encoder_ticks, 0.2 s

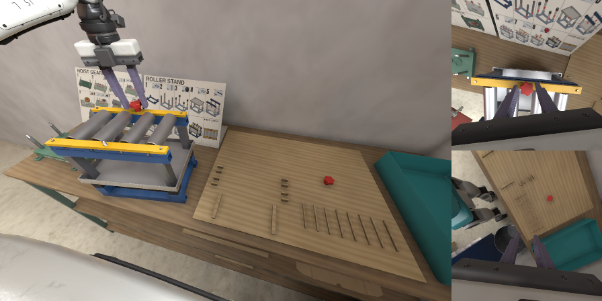R joints 129 65 -97 104 -66 113 -11, 381 -341 344, 0 1 -100, 81 -59 0, 35. L joints 121 56 -107 75 -77 103 -139, 500 419 293, 1 1 -100, 39 -92 0, 46. Torso joints 399. Base. Head 15 45. Camera 148 22 531, 68 19 -71, 27 -96 0
3512,2786,949,3227,1296,3335,1920,35,3426,2686,835,2900,1176,3221,465,46,399,0,0,2048,2224,2563

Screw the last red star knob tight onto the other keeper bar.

3493,2782,946,3225,1282,3317,1902,52,3434,2677,840,2885,1178,3236,460,46,399,0,0,2048,2223,2563
